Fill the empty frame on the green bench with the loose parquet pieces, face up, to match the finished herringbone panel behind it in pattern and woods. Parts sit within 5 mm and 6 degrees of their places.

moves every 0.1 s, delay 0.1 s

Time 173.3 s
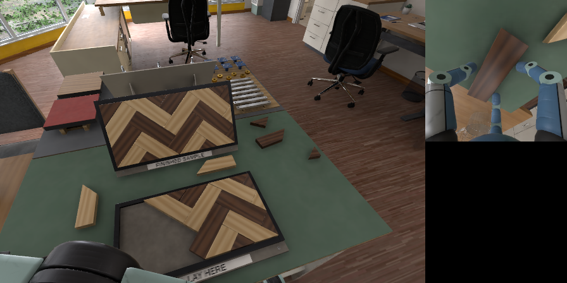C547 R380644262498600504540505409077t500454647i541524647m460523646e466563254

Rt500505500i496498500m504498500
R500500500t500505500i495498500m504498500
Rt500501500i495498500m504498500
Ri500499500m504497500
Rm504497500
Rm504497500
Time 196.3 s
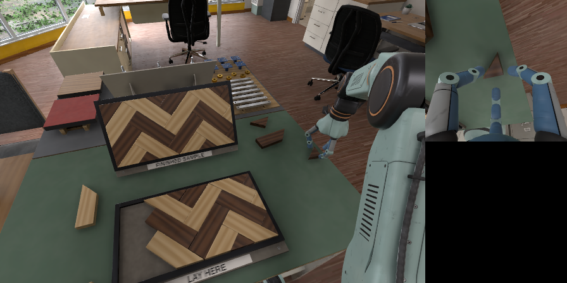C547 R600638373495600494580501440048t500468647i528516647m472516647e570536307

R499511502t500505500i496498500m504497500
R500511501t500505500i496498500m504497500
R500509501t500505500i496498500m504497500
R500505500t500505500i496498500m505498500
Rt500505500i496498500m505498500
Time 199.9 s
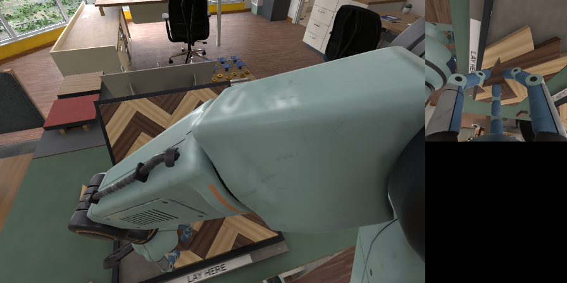C547 R479626288523597509495492600026t500480647i519511646m482511647e528512264

R481512486499489500500
R491507493499495501500
hold
R499501500
hold
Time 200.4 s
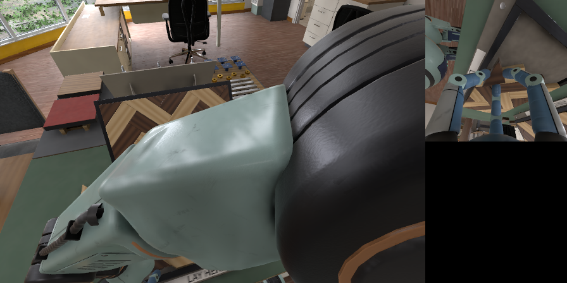C547 R467632280521597514472492596026t500479647i519511646m482510646e519515263

hold
hold
hold
R501505500503500501500
R501510500506501502500
R501512499504501502500
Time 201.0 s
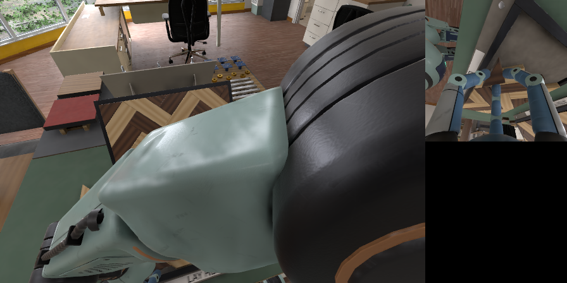C547 R467633280520597516472490596026t500479647i519511646m482510646e519515263

R500511500501500501500
R500510501
R501509500
R502507499
R502504500
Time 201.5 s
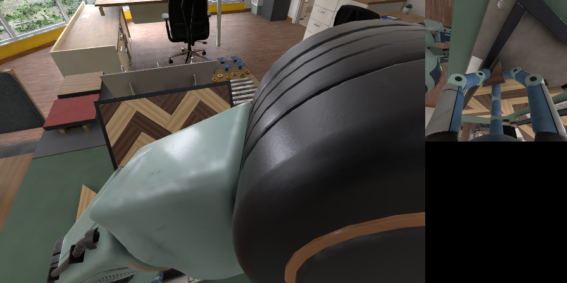C547 R467639280519596519473486595026t500479647i519511646m482510646e516517264

R502502500
R502502500
R502501500i498497499m503497499
hold
hold
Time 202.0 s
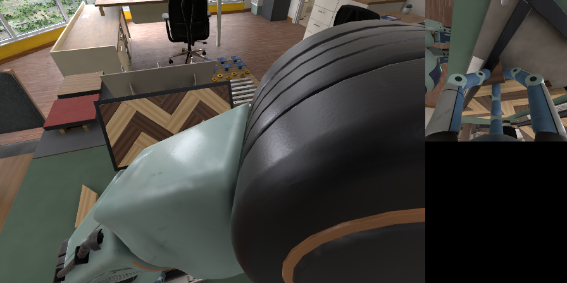C547 R468640280518596519473486595026t500480647i519511646m482510647e516517264

hold
Rt500502499i499498499m501498499
Rt500499500i499500500m500500499
Rt500498500i502501500m498501500
Rt500496500i504502500m496502500
Rt500495500i504502500m496502500
Rt500496500i502501500
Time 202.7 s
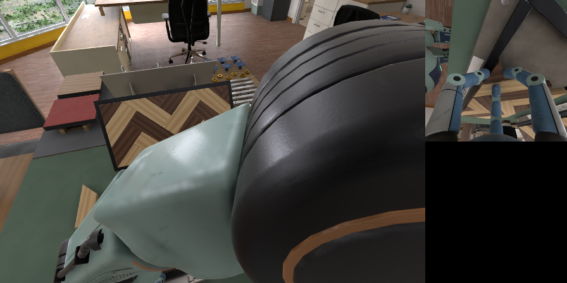C547 R468640280519596519473486595030t500478646i521512647m480511647e516517264

hold
Rt500497501
R500499500
R500496500
R500492500
R500487500t500501500
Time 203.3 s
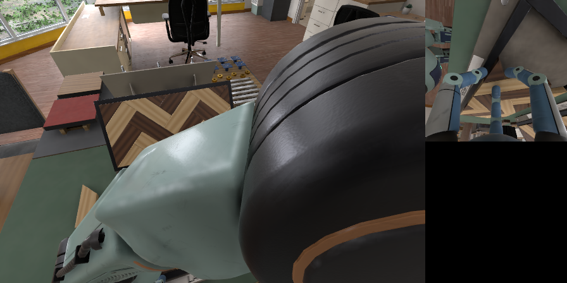C547 R468640280519596519473486595037t500473647i523513647m477513647e516516264

R500485500
R500487500
R500492500
hold
R500499500
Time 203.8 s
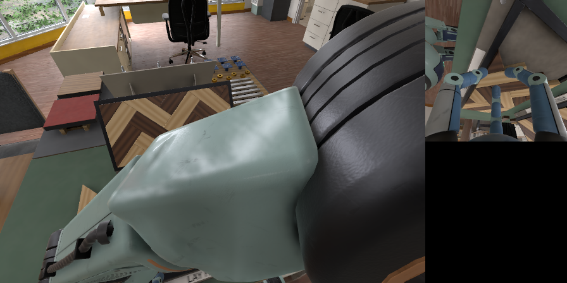C547 R468633280518596519473486595036t500474647i523513647m477513647e521514263

hold
hold
R491499497499507501500t500488500i510506500m490506500
R479497493498516502500t500478500i519511500m481511500
R463496488497528504500i517510500
R449497483496539506500
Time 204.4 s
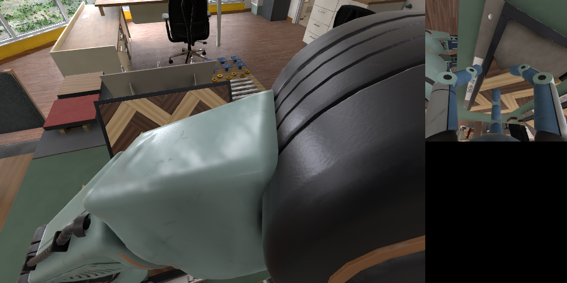C547 R462632278519597514490488599065t500459647i534520647m466520647e518515263

R439499479496545508500
R437502478497546509500
R441509478498545509500
R448515481499541509500
R463516486500529507500
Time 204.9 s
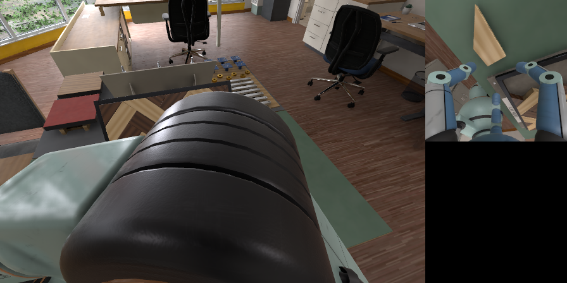C547 R433633267511599498562495579079t500452647i541524647m459524647e500525263

R478513492500518505500
R490507496500509503500
hold
R500500500
hold
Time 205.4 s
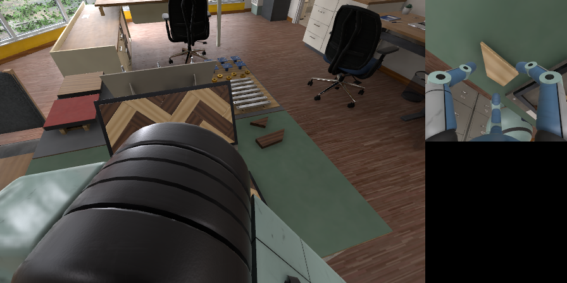C547 R421638263503600496583500555079t500452647i541524647m459524647e493530262

hold
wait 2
R501505501t500505500i496497500m504497500
R501510501
R500512501500499500500t500505500i496497500m504498500
R500511501t500506500i495498500m505498500
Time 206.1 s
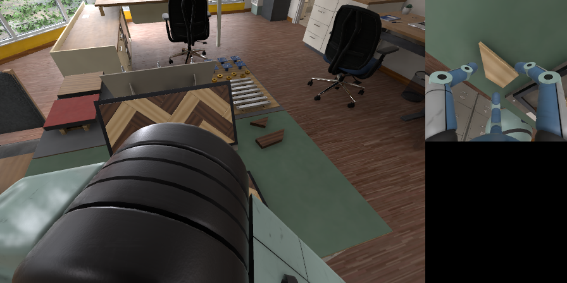C547 R421641263503600496583500555073t500456647i539522647m461522647e492531262

R500508501t500506500i495498500m505498500
R500505500t500506500i495498500m504497500
Rt500506500i496497500m504497500
Rt500506500i496497500m504497500
Rt500506500i495497500m505498500
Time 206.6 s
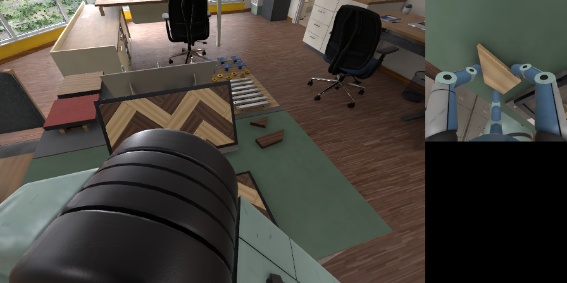C547 R421644264503600496583500556059t500464647i533519647m467519647e491532263

Rt500502499i497498499m503499499
R500499500t500504498i494497498m505498498
R500492500
R501484501m505498499
R507478503500497500500
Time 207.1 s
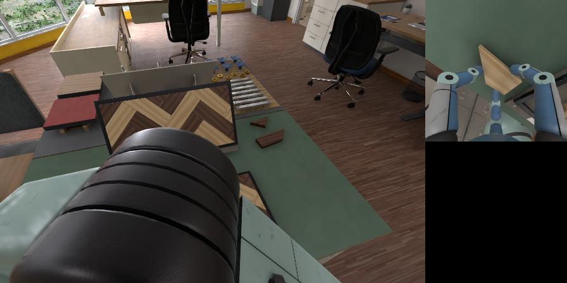C547 R421644264503600496583500556054t500467646i532518647m469517646e491532262

R515474507499492500500
R527477514499485499500m505499499
R539483519498479498500
R545491522498477498500
R548497523498476498500
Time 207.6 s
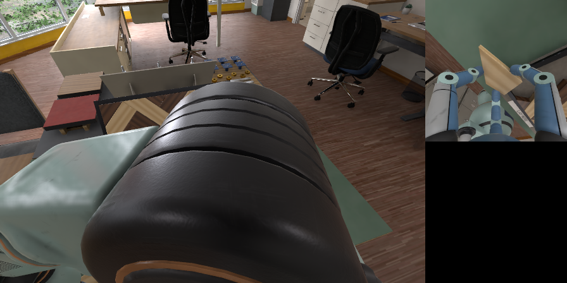C547 R433631269504600495569501572054t500467646i532519647m469518646e503523264

R546504522499477498500
R539509519499480498500
R528508514499485498500
R517505508500490498500
R507502503
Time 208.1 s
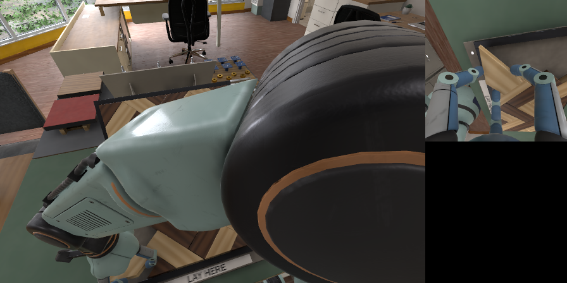C547 R455633279508599494537502593054t500467646i532519647m469518646e516517267

R502501501
hold
hold
hold
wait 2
R499500497501499500500
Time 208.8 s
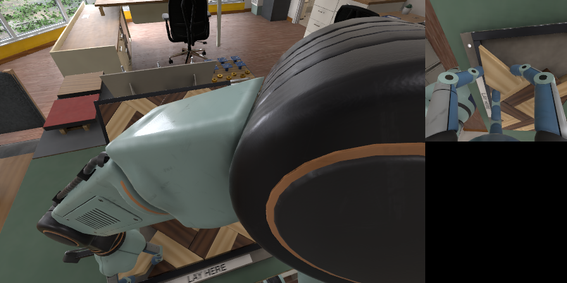C547 R457634280510599495533502594054t500467646i532519647m469518646e517517267

R498501495
R499505497501499501500
R500508499t500502500m505500499
R500509500
R500509500
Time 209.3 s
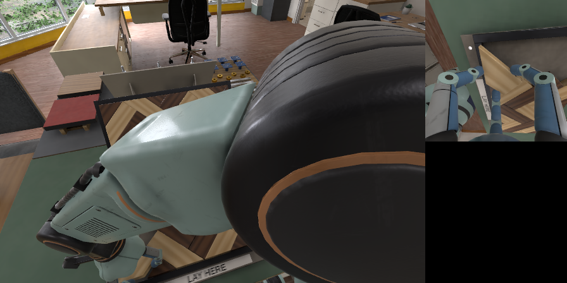C547 R457636279509600497532500595054t500467646i532519647m469518646e516518267

R501506500
R502502500
R502501501
R501501501500500499500
R500502501498500496500
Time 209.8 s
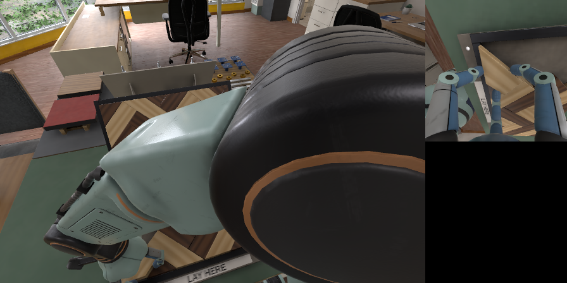C547 R457639279509600497532500595054t500467647i532519647m469518646e515518268

R499503501496500493500
R498505502496500492500
R497505501496500492500
R499503501497500495500
hold
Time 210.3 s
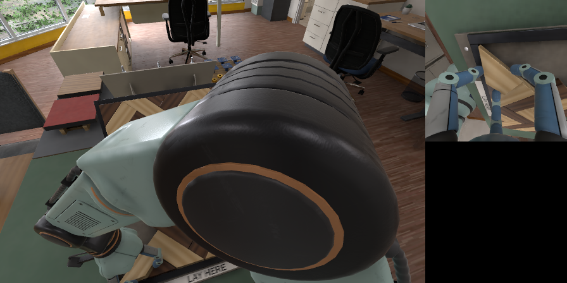C547 R457641279521597490532503595054t500467647i532518647m470518646e508523270

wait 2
Ri495498499m503500500
Rt500501500i498499500m501500500
Rt500499500i501501500m499501500
Rt500497500i503502500m497502500
Rt500494500i504502500m496503500
Rt500492500i505503500m494503500
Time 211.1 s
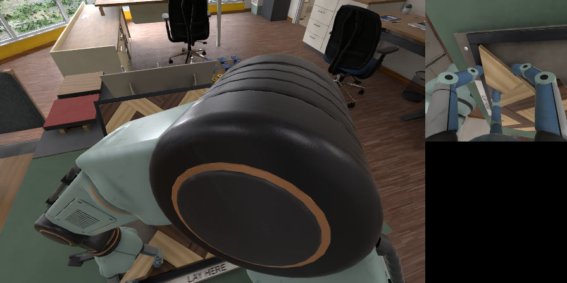C547 R457641280522597489532503595059t500465647i534520647m467519646e507523270

Ri501501500m497501500
Rt500497500
R501500500
R504500501
R506500502
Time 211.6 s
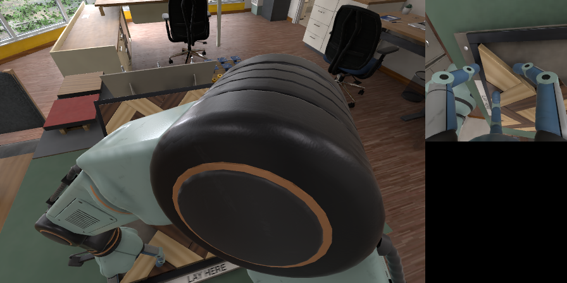C547 R457641280522597489532503595068t500458647i536521647m464521646e507523270

R503497501
R498493499
R496488499
R498486499
R499487500
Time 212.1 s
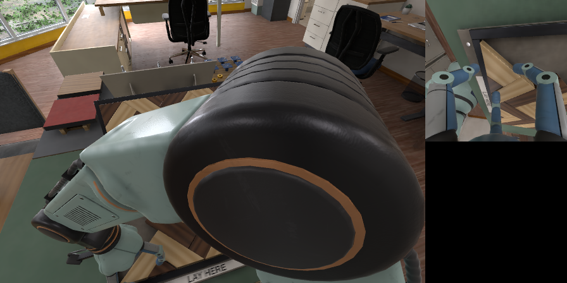C547 R458637280522597490532503595068t500458647i536521647m464521646e509522270

R500489500
R500494500
hold
hold
R506496507500505500500t500494500i505503500m495503500
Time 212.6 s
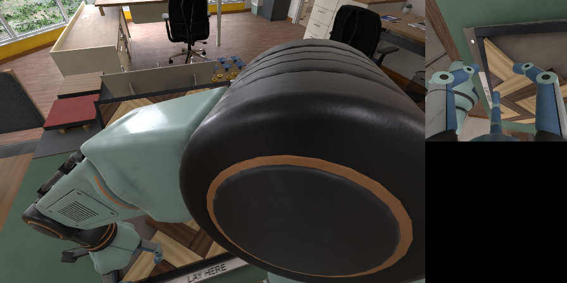C547 R457633280521597490532503595068t500458647i536521647m464521646e511520269

R514490516500511501500t500489500i510505500m490506500
R526485528501518502500m491505500
R537484539502525502500
R542490546502528502500
R545497549502529502500
